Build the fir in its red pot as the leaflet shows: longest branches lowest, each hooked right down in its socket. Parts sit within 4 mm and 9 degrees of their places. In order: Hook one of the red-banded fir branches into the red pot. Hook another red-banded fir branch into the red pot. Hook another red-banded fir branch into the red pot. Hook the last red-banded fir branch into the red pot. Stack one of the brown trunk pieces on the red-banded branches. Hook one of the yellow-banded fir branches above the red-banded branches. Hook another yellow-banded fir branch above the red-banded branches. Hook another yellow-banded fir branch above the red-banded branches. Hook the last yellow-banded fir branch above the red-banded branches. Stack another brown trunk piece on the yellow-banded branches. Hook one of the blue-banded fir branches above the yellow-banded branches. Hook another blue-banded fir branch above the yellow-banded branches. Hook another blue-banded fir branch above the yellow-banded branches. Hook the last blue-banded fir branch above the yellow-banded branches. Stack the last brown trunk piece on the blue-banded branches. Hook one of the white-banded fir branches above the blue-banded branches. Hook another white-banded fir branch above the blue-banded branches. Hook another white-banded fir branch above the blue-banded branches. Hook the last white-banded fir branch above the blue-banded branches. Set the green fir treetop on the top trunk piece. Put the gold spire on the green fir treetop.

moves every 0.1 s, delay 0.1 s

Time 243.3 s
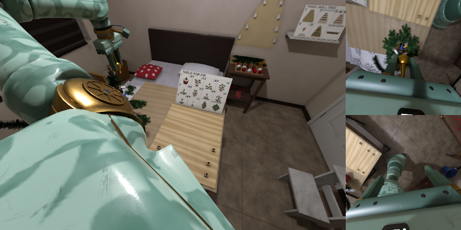C549 R598545225500600500556499417110e602510155 L431575391502600502468503405032e408509322 E556549

L484497509
L493501503
L498500501
hold
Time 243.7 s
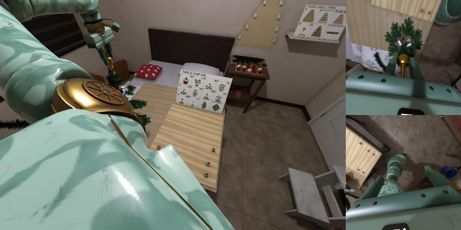C549 R598545225500600499555499417110e602510155 L423572395501600502468503405032e408510323 E556549

hold
L495501501
L489503503
L487504504
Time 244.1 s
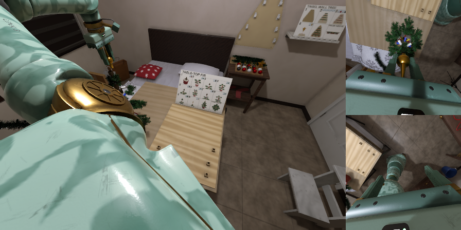C549 R598545225500600499555499417110e602510155 L422572395501600502468503405032e408511323 E556549

L489505504
L494503502
hold
hold
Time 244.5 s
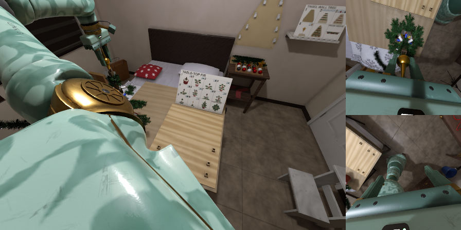C549 R598545225500600499556499417110e602510155 L418574397501600502468503405032e408512324 E556549

L500500499
L500502500
L500504500
L500505500
